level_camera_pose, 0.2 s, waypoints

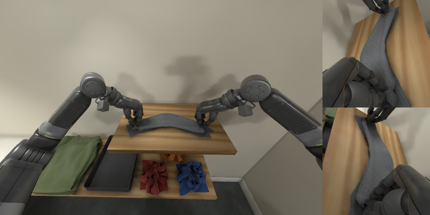R 179 334 338, -1 100 1, -88 -2 47, 0, tips 14 37 125, 19 52 126, 4 50 126, -13 47 121, -28 49 109. L -113 334 355, 2 100 1, -91 2 -42, 0, tips 16 -39 125, 23 -53 126, 4 -49 126, -13 -47 122, -28 -49 110. Base. Head 0 35. Camera 703, 0 58 81, 100 0 0
R545583334499600501412498547000t500500500i500500500m500500500r500500500l500500500 L472584339502600501409502458000t500500500i500500500m500500500r500500500l500500500 B500500500 E500500

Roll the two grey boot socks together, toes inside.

R545586334t503525490i501485494m501493496 L472586338502600501409502458001t502478491i498512495m501507496
